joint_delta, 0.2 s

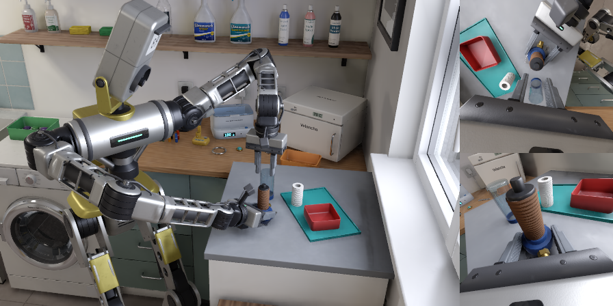R joints 83 -14 -116 68 7 18 -103, 342 310 24, -20 90 -39, 98 22 0, 58. L joints -12 115 19 124 114 -82 161, 328 325 156, -1 1 -100, -85 -53 0, 33. Torso joints 349. Base. Camera 1247 -472 851, -72 52 -46, 59 81 0

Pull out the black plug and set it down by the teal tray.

R501499499500500499501487 L433536518498493563516500 B500500500
